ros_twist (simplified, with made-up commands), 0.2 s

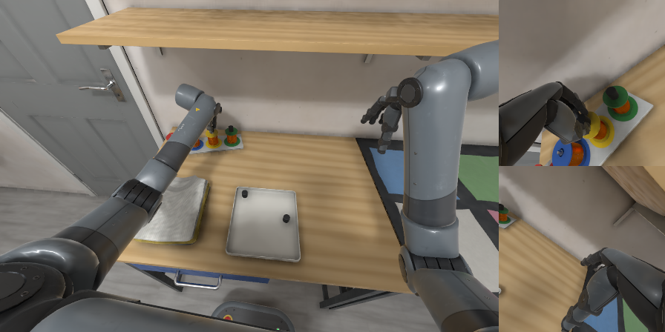R 556 -252 1092, 0 0 -100, 100 0 0, 96, tips 17 -13 122, 29 106 123, 6 107 125, -18 107 121. L 752 270 903, 0 0 -100, -100 -7 0, 13, tips 17 -33 122, 25 -61 124, 6 -62 124, -14 -43 56. Base. Head 9 49. Camera 128 12 1401, 65 10 -75, 15 -99 0

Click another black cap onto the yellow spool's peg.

right_twist: {linear: {x: 0.000, y: 0.000, z: 0.000}, angular: {x: 0.00, y: 0.00, z: 0.00}}
right_gripper: {position: 0.096}
right_thumb: {thumb_x: 0.000, thumb_y: 0.000, thumb_z: 0.000}
right_index: {index_x: 0.000, index_y: 0.000, index_z: 0.000}
right_middle: {middle_x: 0.000, middle_y: 0.000, middle_z: 0.000}
right_ring: {ring_x: 0.000, ring_y: 0.000, ring_z: 0.000}
left_twist: {linear: {x: 0.002, y: -0.001, z: -0.008}, angular: {x: 0.00, y: 0.00, z: 0.00}}
left_gripper: {position: 0.000}
left_thumb: {thumb_x: 0.000, thumb_y: 0.000, thumb_z: 0.000}
left_index: {index_x: 0.000, index_y: 0.000, index_z: 0.000}
left_middle: {middle_x: 0.000, middle_y: 0.000, middle_z: 0.000}
left_ring: {ring_x: 0.000, ring_y: 0.000, ring_z: 0.000}
cmd_vel: {linear: {x: 0.000, y: 0.000}, angular: {z: 0.00}}
head: {pan: 0.00, tilt: 0.00}
